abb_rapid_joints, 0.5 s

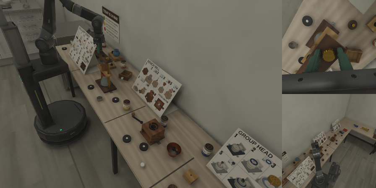R joints 45 29 82 0 70 -169, 354 -389 312, -1 1 -100, 83 56 0, 36. Torso joints 530. Base. Camera -330 -1575 982, 55 54 -64, 74 -67 7
MoveAbsJ [45.1,29.0,81.8,0.0,69.6,-169.2], vmax, fine, tool0;
g_MoveTo 36.0;
Set_torso [529.8];
Set_base [0.0,0.0,0.0];

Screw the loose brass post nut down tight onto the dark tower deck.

MoveAbsJ [45.2,28.9,81.9,0.2,69.5,-168.4], vmax, fine, tool0;
g_MoveTo 0.0;
